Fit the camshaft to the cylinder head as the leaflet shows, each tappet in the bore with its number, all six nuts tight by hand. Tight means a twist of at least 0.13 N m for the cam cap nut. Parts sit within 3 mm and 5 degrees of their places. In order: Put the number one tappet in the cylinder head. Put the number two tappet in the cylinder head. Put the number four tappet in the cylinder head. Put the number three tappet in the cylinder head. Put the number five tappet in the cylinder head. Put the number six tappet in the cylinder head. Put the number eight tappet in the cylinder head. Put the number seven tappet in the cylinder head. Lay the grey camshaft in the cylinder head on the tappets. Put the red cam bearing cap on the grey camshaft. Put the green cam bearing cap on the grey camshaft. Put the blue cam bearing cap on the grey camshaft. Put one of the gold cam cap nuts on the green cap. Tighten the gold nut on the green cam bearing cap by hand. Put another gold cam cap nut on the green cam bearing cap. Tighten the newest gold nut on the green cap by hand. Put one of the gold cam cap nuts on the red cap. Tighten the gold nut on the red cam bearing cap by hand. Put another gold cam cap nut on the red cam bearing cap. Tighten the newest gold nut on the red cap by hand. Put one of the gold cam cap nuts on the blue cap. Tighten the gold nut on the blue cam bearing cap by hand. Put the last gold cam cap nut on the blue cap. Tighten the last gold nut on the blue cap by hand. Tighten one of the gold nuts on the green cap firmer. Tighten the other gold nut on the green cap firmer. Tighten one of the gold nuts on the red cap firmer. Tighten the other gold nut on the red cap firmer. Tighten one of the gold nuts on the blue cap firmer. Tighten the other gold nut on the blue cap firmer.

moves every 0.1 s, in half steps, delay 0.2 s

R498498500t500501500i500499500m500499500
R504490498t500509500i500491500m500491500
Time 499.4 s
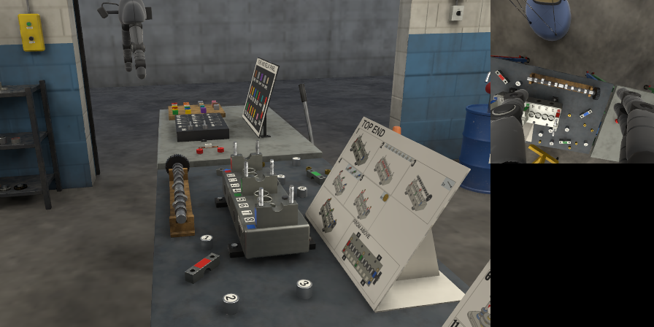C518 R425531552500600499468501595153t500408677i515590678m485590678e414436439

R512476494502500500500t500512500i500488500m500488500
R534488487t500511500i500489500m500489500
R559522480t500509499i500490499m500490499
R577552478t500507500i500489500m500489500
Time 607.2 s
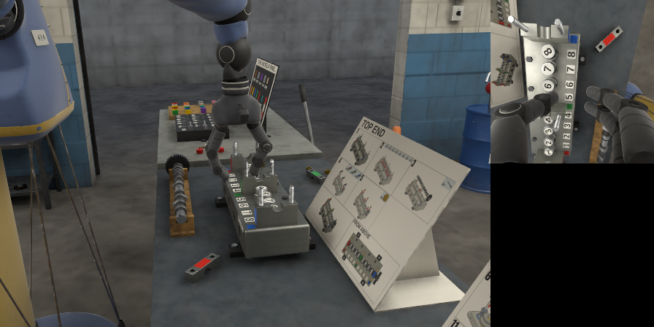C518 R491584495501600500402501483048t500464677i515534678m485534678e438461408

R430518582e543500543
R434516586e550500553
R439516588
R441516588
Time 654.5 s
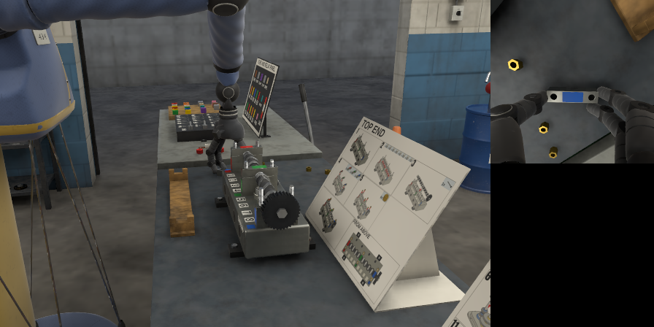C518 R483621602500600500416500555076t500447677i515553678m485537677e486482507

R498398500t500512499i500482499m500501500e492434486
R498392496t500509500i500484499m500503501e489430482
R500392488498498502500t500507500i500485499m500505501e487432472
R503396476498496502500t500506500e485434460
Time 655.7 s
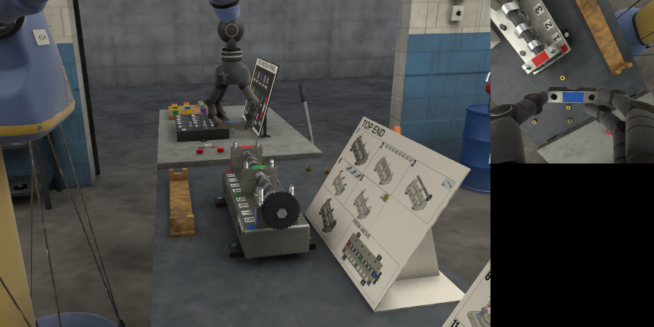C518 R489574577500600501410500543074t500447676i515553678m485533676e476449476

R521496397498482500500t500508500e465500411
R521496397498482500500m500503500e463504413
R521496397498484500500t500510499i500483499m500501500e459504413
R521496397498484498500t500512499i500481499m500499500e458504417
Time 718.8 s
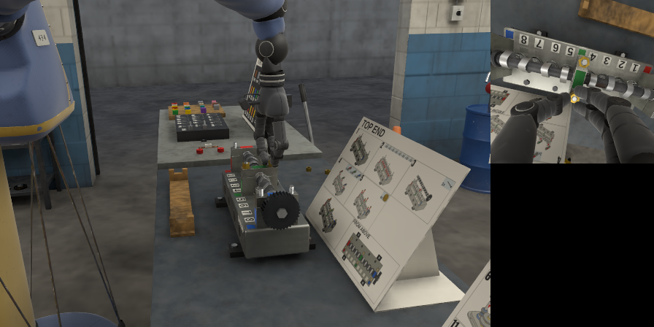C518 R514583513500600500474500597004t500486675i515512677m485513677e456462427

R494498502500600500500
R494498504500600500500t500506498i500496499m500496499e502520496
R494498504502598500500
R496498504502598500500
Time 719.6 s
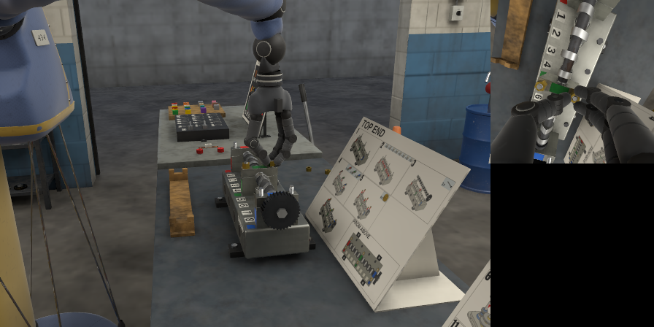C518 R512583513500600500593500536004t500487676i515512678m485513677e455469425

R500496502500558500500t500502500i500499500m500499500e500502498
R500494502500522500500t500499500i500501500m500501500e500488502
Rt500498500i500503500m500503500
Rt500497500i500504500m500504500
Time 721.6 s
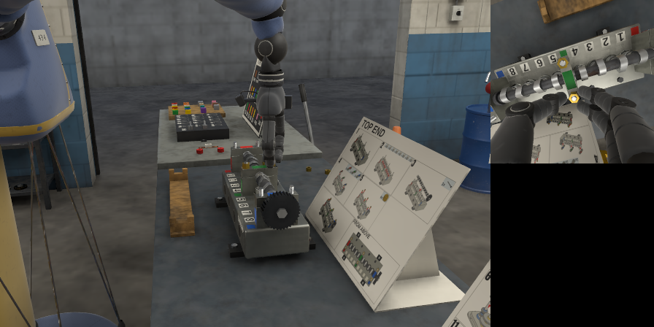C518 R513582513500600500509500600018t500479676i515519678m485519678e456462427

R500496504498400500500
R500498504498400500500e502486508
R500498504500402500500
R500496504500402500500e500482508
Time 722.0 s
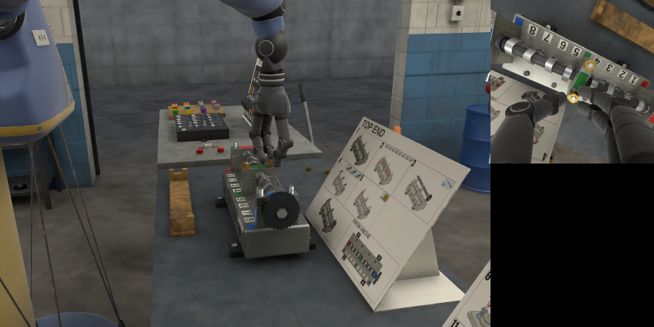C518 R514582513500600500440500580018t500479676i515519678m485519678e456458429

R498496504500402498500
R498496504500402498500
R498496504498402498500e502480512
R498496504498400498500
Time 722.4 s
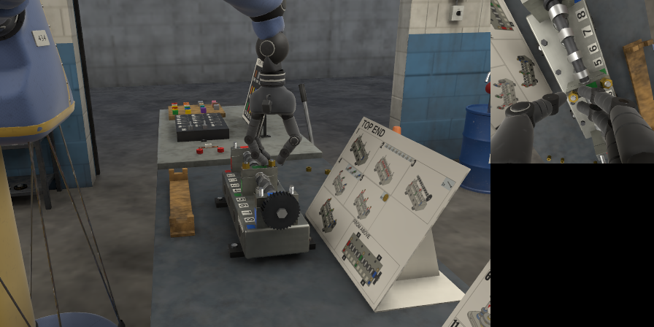C518 R514583514500600500402500521018t500479676i515519678m485519678e456454431

R496496506500400500500
R494498504500402500500e500482510
R496496504500402500500
R496496504498402498500
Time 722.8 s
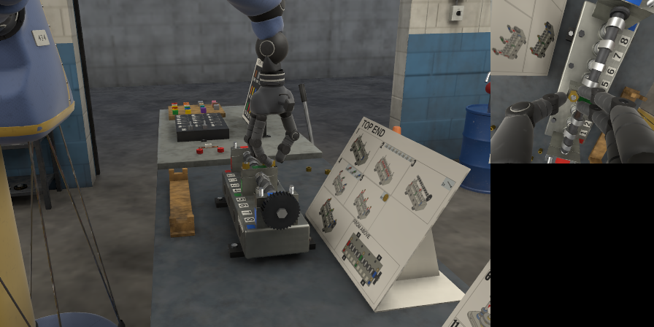C518 R514583514500600500413500450018t500479676i515519678m485519678e456450433

R496498504498402498500e502480516
R494496504500400500500
R494496502500400500500
R494498502500402500500e500480514
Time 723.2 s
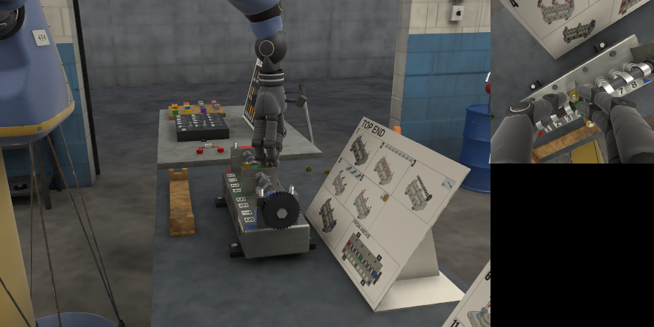C518 R513582514500600500468500405018t500479676i515519678m485519678e456444436

R494498500500402500500
R496498502500426498500t500504500i500495500m500496500
R498498504500466498500e502510496
R498500502t500504500
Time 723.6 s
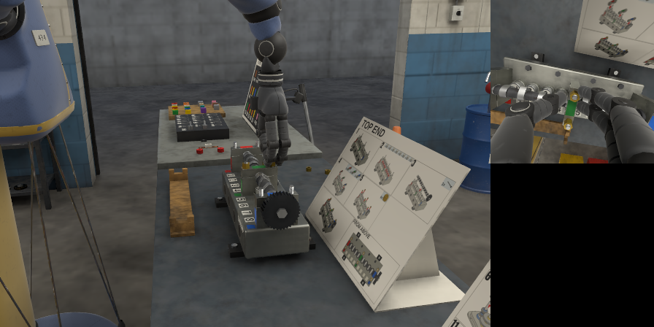C518 R513583514500600500538500407018t500479676i515519678m485519678e456439439

Rt500504500i500496500m500496500
Rt500501500i500498500m500499500
Rt500504499i500496499m500497499
Rt500505498i500495498m500496499
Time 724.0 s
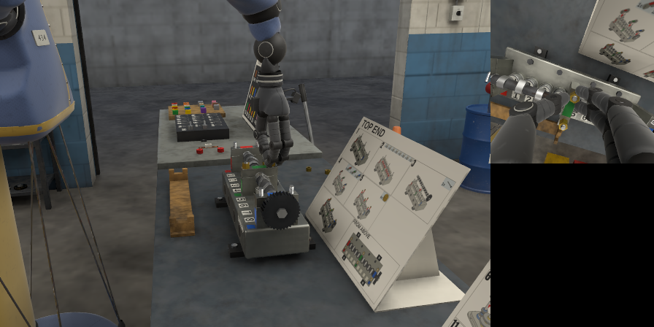C518 R513583514500600500544500410008t500484676i515515678m485515678e456440439

R498496504500524500500t500502499i500497498m500498499e503538480
R498496502500560500500t500502500i500496499m500498500e505556474
R500498500500588502500t500502500i500496499m500496499
R500498502500598500500t500503499i500496499m500495498
R498496502500598500500t500505498i500496499m500495498
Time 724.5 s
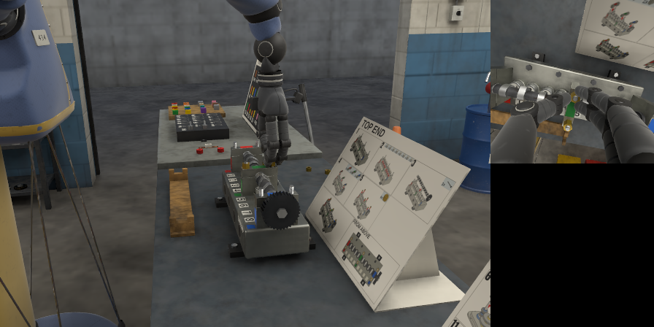C518 R513583515500600500526500403005t500486675i515513678m485515678e456445435

R498496500500598500500e502526490
R500498500500600500500i500495498
R498498500500600500500t500506498m500495499
R498498498500598500500i500495498e502524490
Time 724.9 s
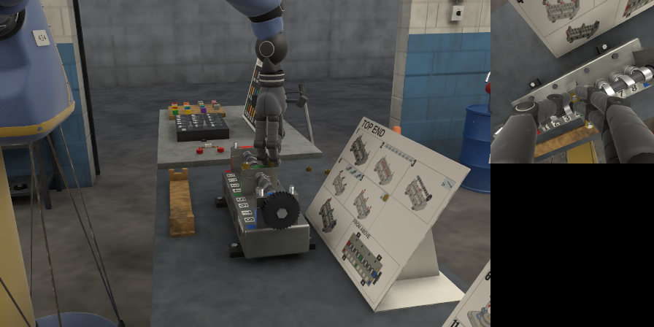C518 R514583515500600500456500410004t500486676i515512678m485513677e456451433

R498498498500598500500
R498498498500598500500
R496498498502596500500e500514496
R496498498502594500500t500506498i500497499m500497499e500504500
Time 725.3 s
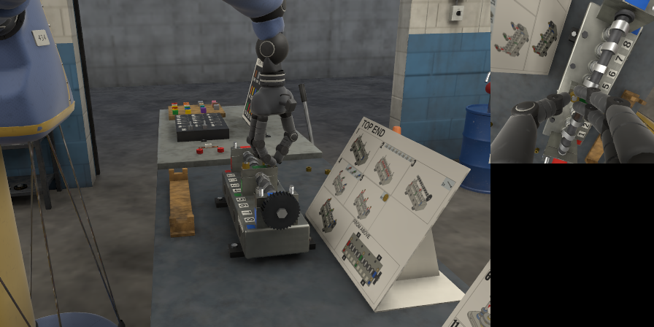C518 R514583514500600500407500462004t500486676i515512678m485512678e456456431

R496498498500594502500t500505498m500498499
R496498498500596502500i500498499
R496498498500598500500e500524490
R494498498500598500500
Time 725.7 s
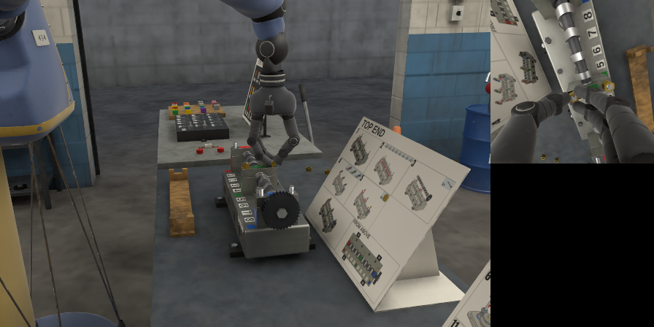C518 R514583513500600500405500531004t500486676i515511678m485512678e456458429

R494498500500598500500e498516490
R494498500502600500500t500506497i500497499m500496498
R492498500502600500500i500496499
R492498500500598502500t500507497m500495498e500522492
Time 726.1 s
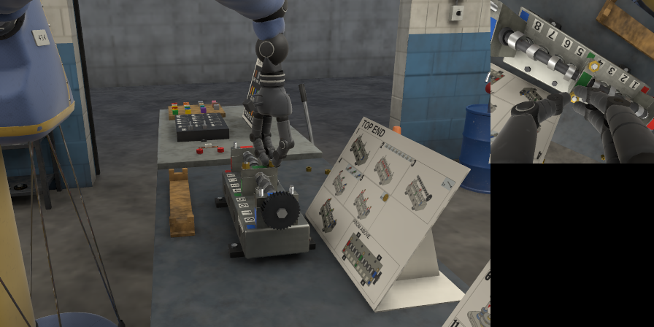C518 R514583513500600500449500586004t500486676i515512678m485512678e456462428

R494496502500598502500e502516498
R494496504500598500500i500495498
R494496504500600500500e500518494
R494498504500600500500
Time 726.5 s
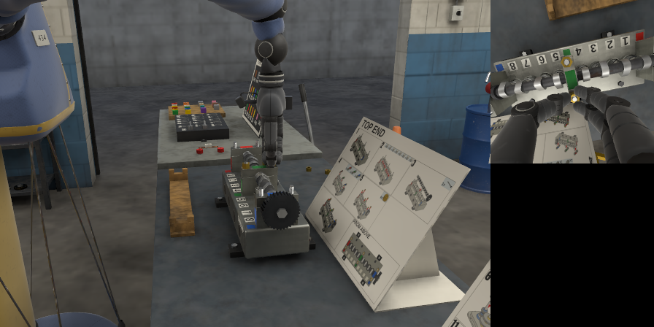C518 R513583513500600500519500598003t500487675i515512678m485512678e455465426

R494498504502598500500
R496498504502598500500e500516496
R496496504500598500500
R496496504500600500500
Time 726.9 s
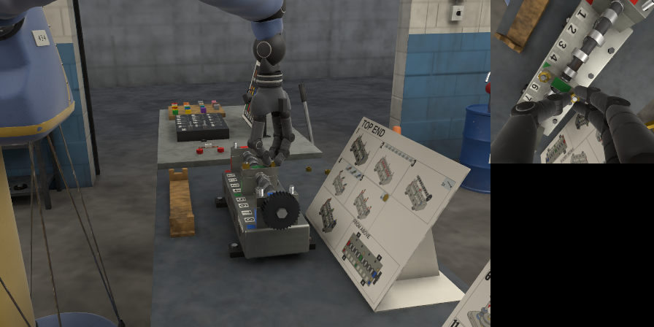C518 R512583513500600500579500561003t500487675i515512678m485513678e455469425

R498498504502596500500t500505499i500496499m500495499e500518496
R498496502500562500500t500502499i500499499m500498499
R500494502500524500500t500499500i500501500m500501500e500490502
R500494500t500498500i500502500m500502500
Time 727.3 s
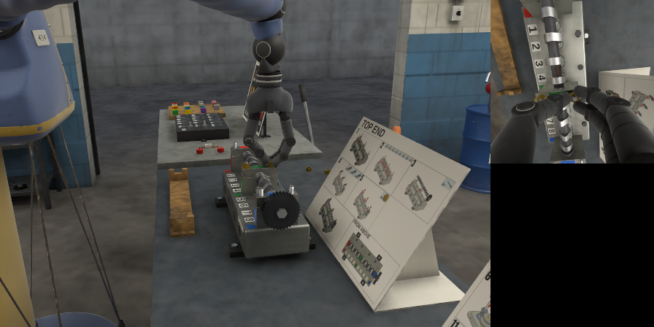C518 R512583514500600500600500494003t500487676i515512678m485512678e456472425

Rt500497500i500504500m500504500
Rt500497500i500505500m500505500
Rt500497500
Ri500504500
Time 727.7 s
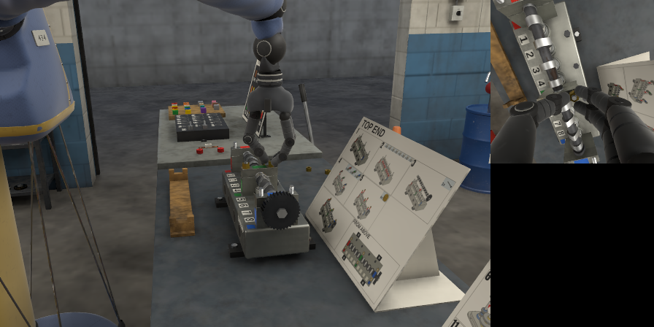C518 R512583514500600500599500483008t500484676i515514678m485514678e456470425

R496496504500496500500i500502500
R496496502500464500500t500499500m500501500
R498498502498428500500t500498500i500501500m500501500e500492500
R498498500498408500500
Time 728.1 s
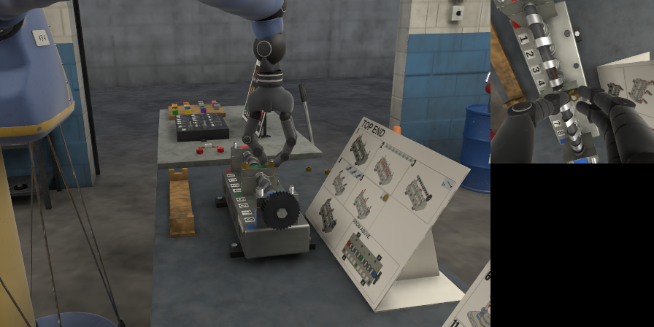C518 R512583514500600500599500484015t500481676i515519678m485518678e456470425

R498496500498402500500m500501500e500484504
R500496500500402500500
R500496500500404498500e498486502
R500496500500404498500
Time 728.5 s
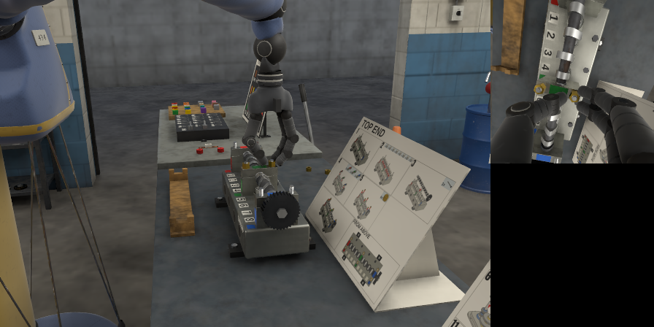C518 R512583513500600500590500543017t500480676i515519678m485519678e456467426

R500496500498402500500
R500498502498402500500e502488506
R500498502500404500500
R500496502500404500500e500484506
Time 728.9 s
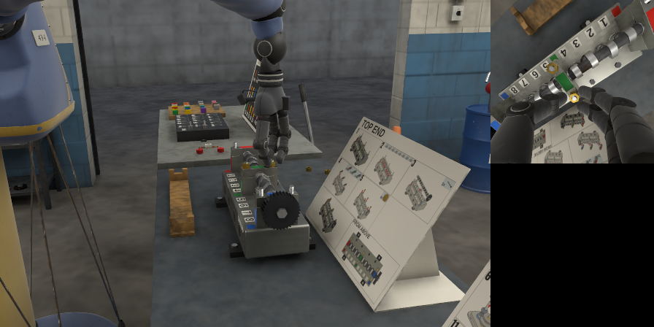C518 R513583513500600500540500592018t500480676i515519678m485519678e456464426

R500496502498404500500
R500496502498402498500e502482510
R500498504500402498500
R498496504500404500500
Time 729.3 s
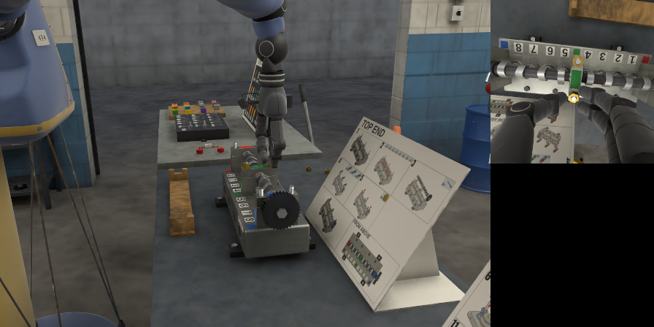C518 R513583513500600500470500596018t500480676i515519678m485519678e456460428

R498498504500402500500e502484510
R498496504500400500500
R498496504498400498500
R498498504498400498500e502482512
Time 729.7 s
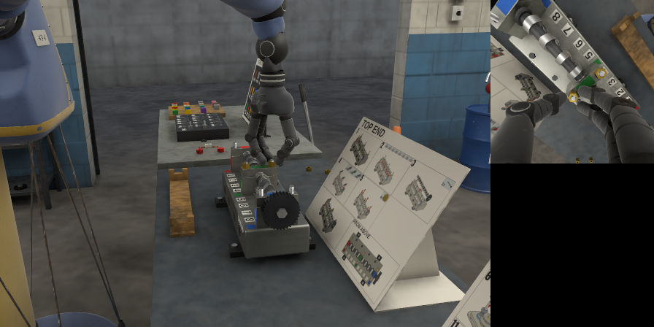C518 R514583513500600500415500552018t500480676i515519678m485519678e456456430

R498496504500398500500
R496496506500398500500e500480510
R496498504500398498500
R496496504500398498500e500480512
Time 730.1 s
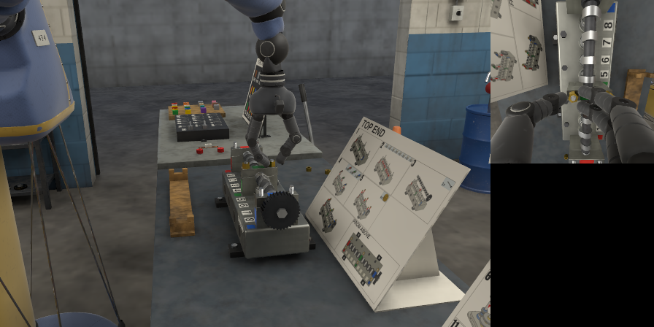C518 R514583514500600500402500481018t500480676i515519678m485519678e456451432

R496496504498408500500t500504500i500495500m500496500
R496498504498444500500
R498500504m500496500e504518494
Rt500504500i500496500m500496500
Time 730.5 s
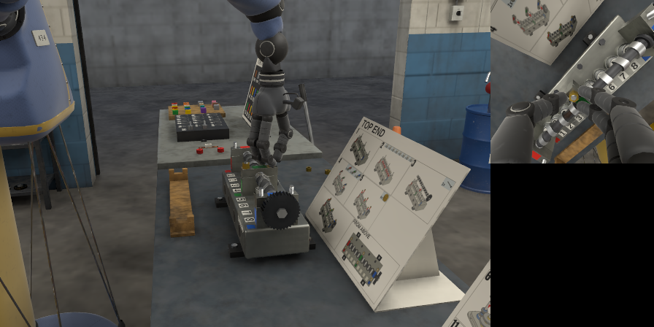C518 R514583514500600500439500421017t500480676i515519678m485519678e456446435

R498500500502510500500t500501499i500498499m500499499e502526490
R498498502500540500500t500503499i500497499m500498499
R498498500500572500500t500501499i500498499m500500499
R500496500500590500500
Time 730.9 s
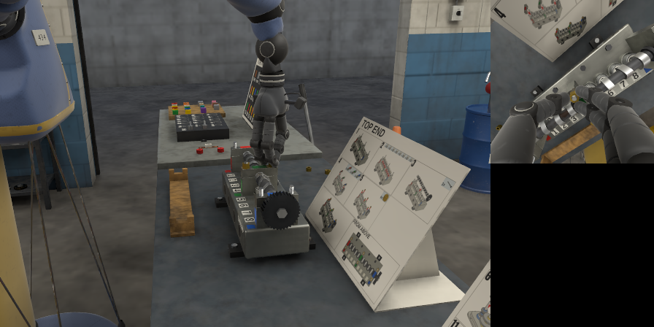C518 R514583514500600500445500417008t500484676i515515678m485514678e456449434

R498498498500596500500t500502499
R498496498500598500500t500503499i500498499m500499500
R498496498500598500500m500498500e500524488
R498498498500596500500t500504498i500497498e500510494
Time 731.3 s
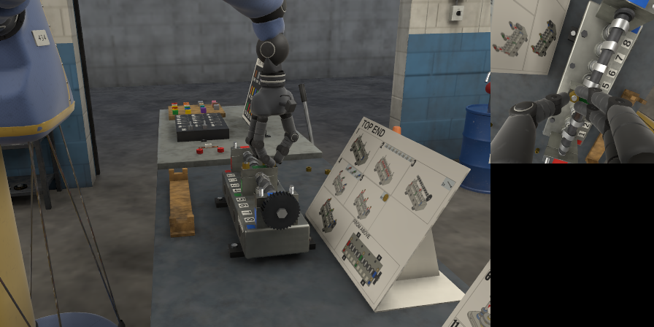C518 R514583514500600500407500463007t500484676i515514678m485514677e456455431

R496498500500592500500t500505498m500498499e500504498
R496496500500592500500t500506498i500496499m500497499
R496496498500594500500e498522488
R496498498502596500500
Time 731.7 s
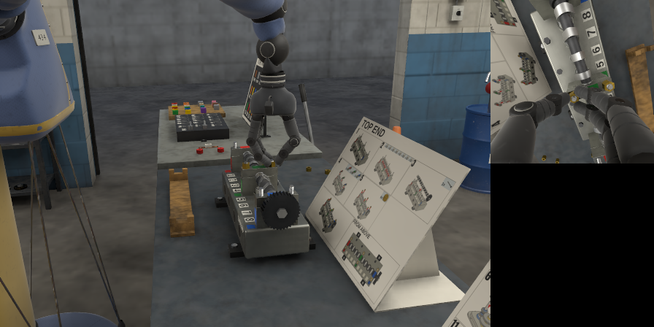C518 R514583513500600500405500532006t500485675i515512677m485513677e456457430

R494498500502598500500m500497499e498520490
R494498500500598500500
R494498500500598500500
R494498502500598502500e500524490
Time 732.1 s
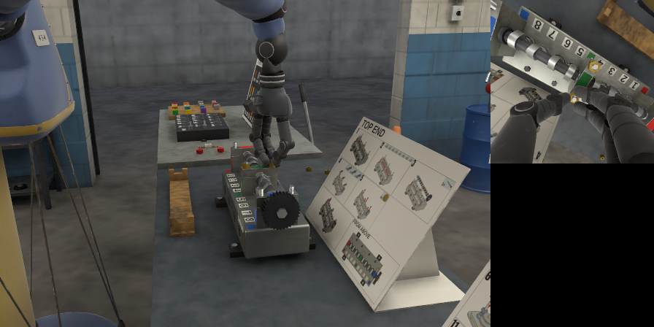C518 R514583513500600500448500585004t500486675i515512677m485513677e456461428

R494498502500598502500
R494498502500598500500e500516494
R494498502500598500500
R494498502500594500500t500504499
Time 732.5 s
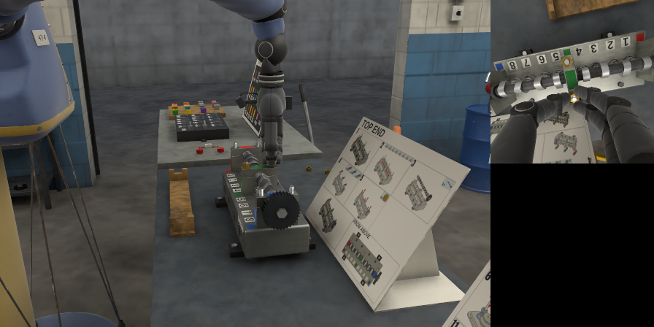C518 R513583513500600500517500598004t500486675i515512677m485513677e456465426

R496496504500566500500t500501500i500499500m500498500e500506498
R498494504t500499500i500501500m500499500e500486504
Rt500498500i500502500m500501500e500490502
R498496502500500500500t500497500i500504500m500503499
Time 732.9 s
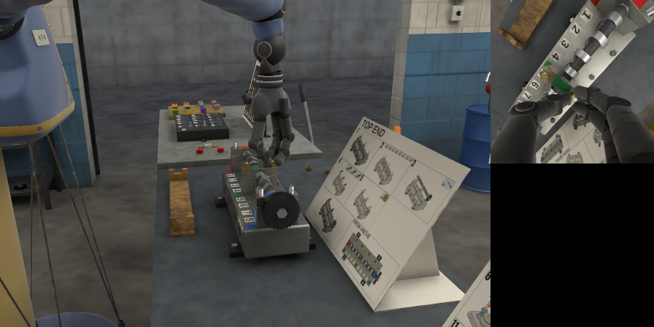C518 R512583513500600500572500569004t500486675i515512677m485514677e456467426

Rt500497499
Rt500498500i500503500
R498496502t500498500i500503500m500502500
R498480504t500495501i500508501m500504501e498478504
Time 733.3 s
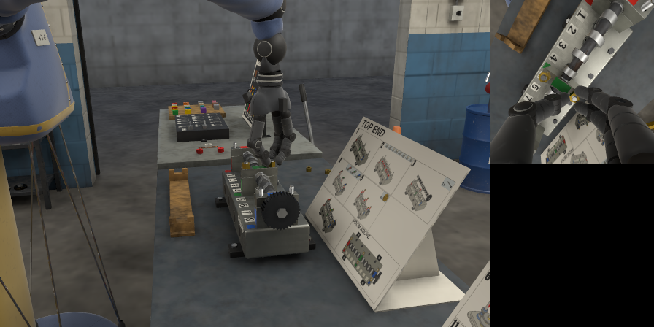C518 R512583513500600500574500568009t500483675i515514677m485516677e456465426

R500460508500496498500t500495501m500505501e496452512
R509456532500476498500t500495501i500505501e509450530
R522468559500452500500m500503501e528468551
R530492583500434502500e546484577
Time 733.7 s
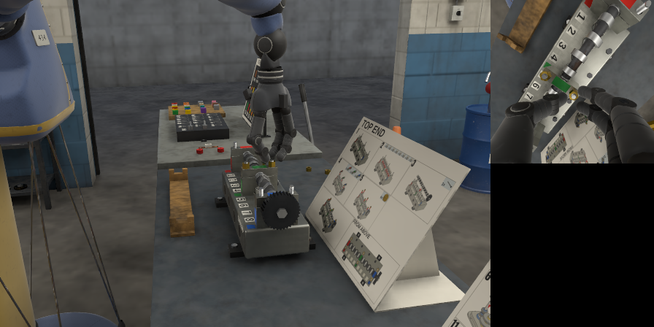C518 R513579513500600500573500568019t500479676i515521678m485519677e455460427

R535512593500426500500e551492587
R529522597500422498500
R521524595500420498500
R509524594500420498500
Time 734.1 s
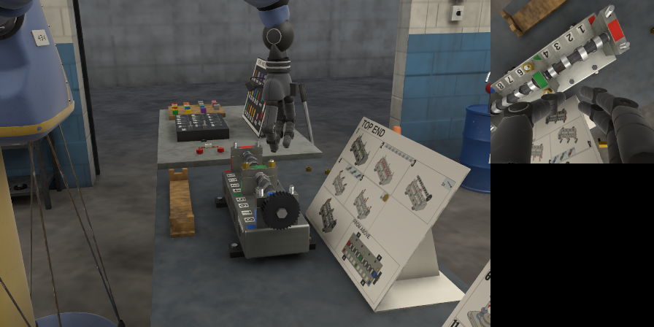C518 R519577529500600500537500593023t500477676i515522678m485522678e463454442

R503522594500420498500e538516579
R493522596500420498500e534512581
R485526594500420498500e530508583
R479526595500420498500e524500581
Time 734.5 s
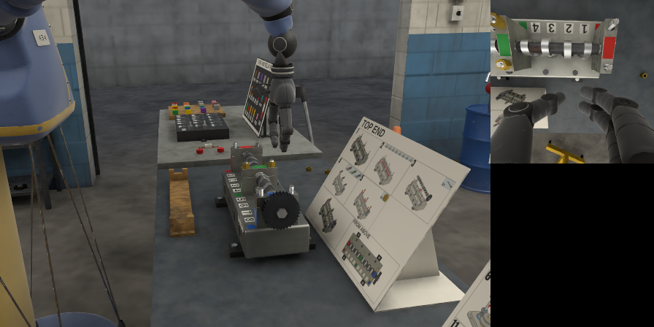C518 R522583549500600500479500598023t500477676i515522678m485522678e472455460

R475522593500422498500e522502583
R473522593500422500500e518498581
R471524593500420500500e517500586
R471524593502420500500e515502590
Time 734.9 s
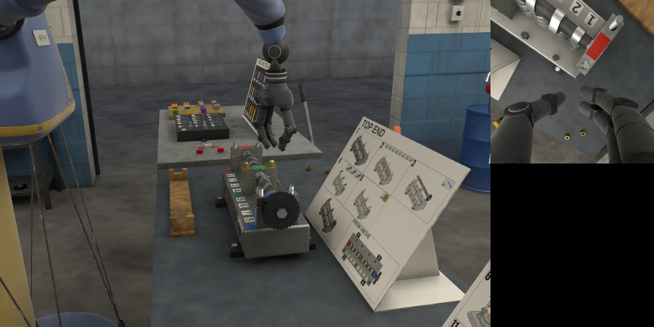C518 R519589569500600499428501570023t500477676i515522678m485522678e478455479

R471524593502422500500e511502590
R473524593500422498500e509504592
R473526593500420498500e505504596
R473536589502424498500e503510596
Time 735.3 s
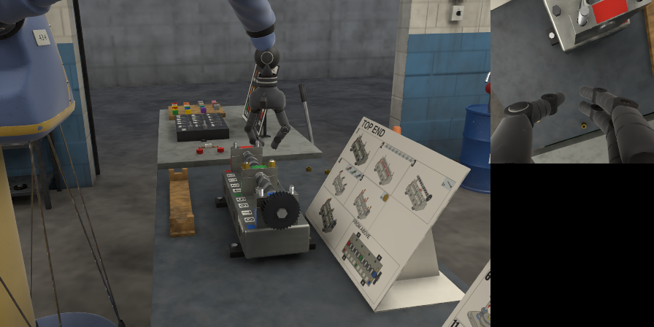C518 R513595588499600500402499519023t500477676i515522678m485522678e481454498

R474554583502430500500
R482564561502448500500
R487568534500470500500
R492556514500486498500e511554518
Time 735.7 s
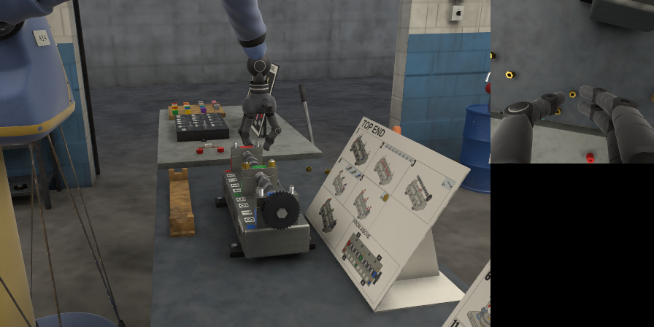C518 R508603607500600500407500464023t500477676i515522678m485522678e481455519

R496540506
R498520502
R496506502
hold
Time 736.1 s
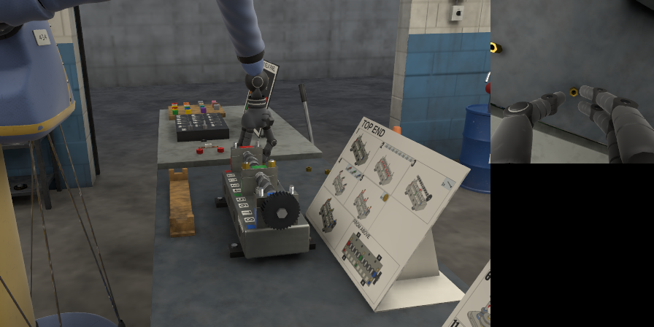C518 R506616611500600499413500450023t500477676i515522678m485522678e483464525

hold
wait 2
R500498500
hold
R498498500
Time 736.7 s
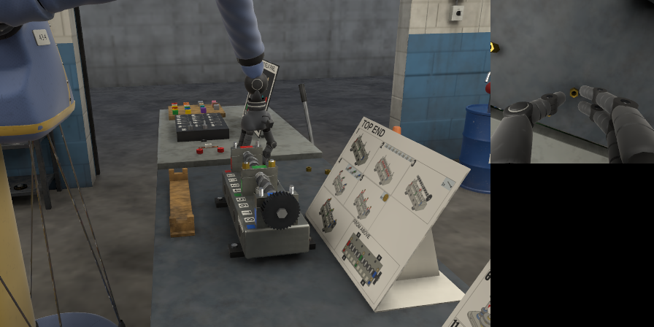C518 R506617611500600500413500450023t500477676i515522678m485522678e483465525

hold
hold
R498512504
R500524506500498500500
R500528506
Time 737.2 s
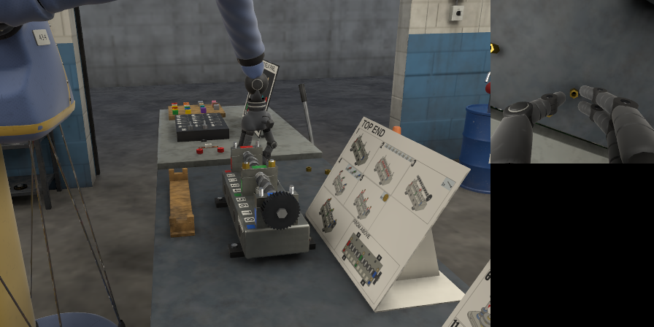C518 R506617611500600500413500450023t500477676i515522678m485522678e483465525

R500520504t500504500i500496500m500496500
Ri500495500m500495500
R496500500t500504500i500495500m500495500
R498498500t500504500i500495500m500495500
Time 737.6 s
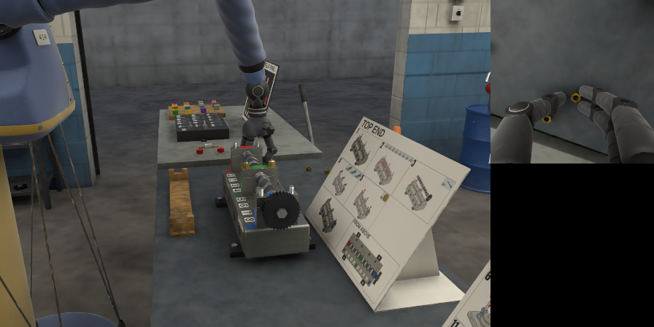C518 R507622612500600500414500449020t500478676i515521678m485521678e483469527

Rt500504500i500495500m500495500
Rt500504500i500495500
Rt500501500i500499500m500499500
Rt500504499i500497499m500497499
